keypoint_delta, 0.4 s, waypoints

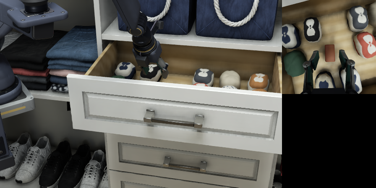R 32 582 1169, 23 86 46, 90 0 -44, 55. Camera 1486, -1 49 87, 100 2 0

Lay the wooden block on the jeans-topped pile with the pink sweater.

R509572513500499502500498502
